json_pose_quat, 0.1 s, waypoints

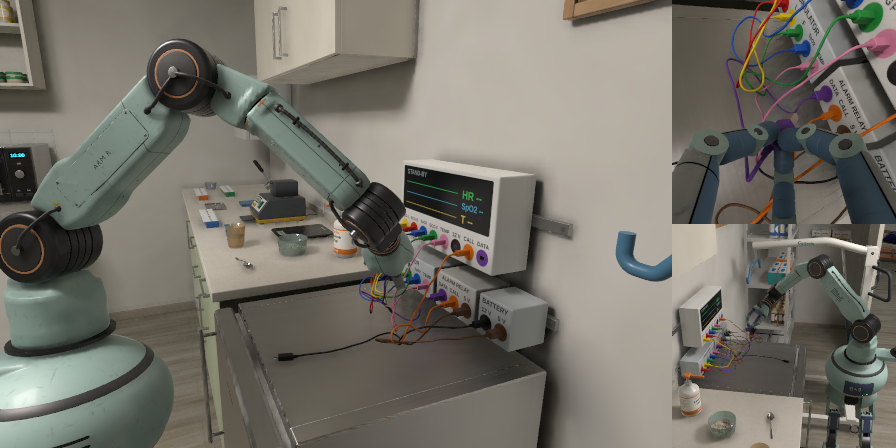R -147 -607 183, 59 -50 -63, -67 -74 -3, 4, tips 0 -13 146, 3 1 141, -12 7 146. Base. Camera -850 -195 483, 90 -36 -24, -37 -93 0
{"arm": {"position": [-0.147, -0.607, 0.183], "rotation": [0.141, 0.842, -0.328, 0.404], "gripper": 0.004, "thumb": [0.000, -0.013, 0.146], "index": [0.003, 0.001, 0.141], "middle": [-0.012, 0.007, 0.146]}, "base": [0.000, 0.000, 0.000]}

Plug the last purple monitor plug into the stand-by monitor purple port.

{"arm": {"position": [-0.163, -0.621, 0.193], "rotation": [0.140, 0.778, -0.409, 0.456], "gripper": 0.000, "thumb": [0.000, -0.001, 0.140], "index": [0.000, 0.000, 0.139], "middle": [-0.001, -0.005, 0.138]}, "base": [0.001, 0.000, 0.000]}
